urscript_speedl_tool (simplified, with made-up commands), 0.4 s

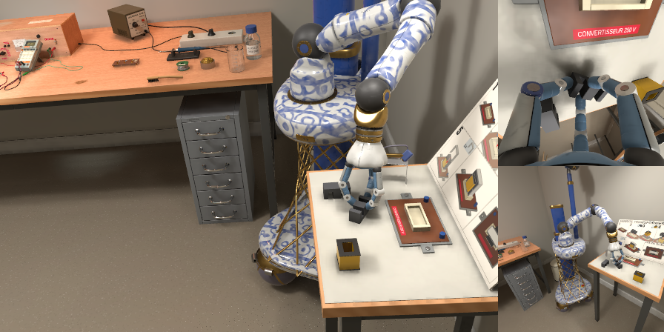R 197 711 860, -11 95 -30, -56 -31 -77, 27, tips 0 -22 145, 19 10 145, -19 10 145. Base. Camera 740, -6 56 83, 99 10 0

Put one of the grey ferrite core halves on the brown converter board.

speedl(in_tool([0.003, 0.002, -0.010, 0.00, 0.00, -0.01]), a=5)
rq_move(234)
set_thumb([0.000, 0.000, 0.000])
set_index([0.000, 0.000, 0.000])
set_middle([0.000, 0.000, 0.000])
set_base([0.000, 0.000, 0.000])
